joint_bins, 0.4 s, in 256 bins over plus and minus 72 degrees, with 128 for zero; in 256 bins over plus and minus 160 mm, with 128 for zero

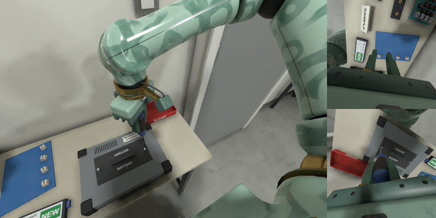R joints 130 26 -110 119 135 -85 70, 400 -78 200, 2 1 -100, -64 77 -1, 29. L joints 108 72 -93 114 130 -112 -12, 443 360 169, 1 -1 -100, 100 0 1, 24. Torso joints 270. Base. Camera 165 -35 505, 61 -31 -73, -45 -89 0

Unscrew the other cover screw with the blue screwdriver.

112 131 145 128 127 109 53 1 128 128 128 128 128 128 128 57 128 128 128 128
